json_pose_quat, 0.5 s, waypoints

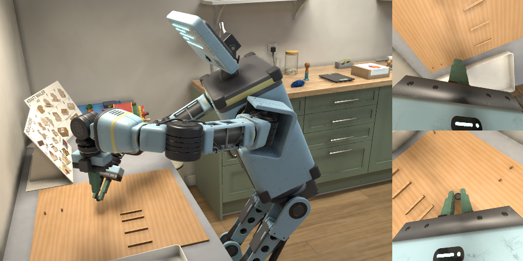R 612 98 896, 38 57 -73, 88 -46 10, 15. L 584 293 1033, 0 0 -100, -89 47 0, 0. Base. Camera 398 1382 1620, -11 -93 -36, -99 13 -4
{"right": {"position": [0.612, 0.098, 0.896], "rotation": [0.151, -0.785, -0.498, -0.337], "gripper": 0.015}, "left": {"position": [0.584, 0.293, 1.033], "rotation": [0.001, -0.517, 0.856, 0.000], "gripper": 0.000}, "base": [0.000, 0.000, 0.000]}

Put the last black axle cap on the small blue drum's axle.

{"right": {"position": [0.473, 0.049, 0.919], "rotation": [0.110, -0.595, -0.695, -0.390], "gripper": 0.000}, "left": {"position": [0.583, 0.293, 1.034]}}
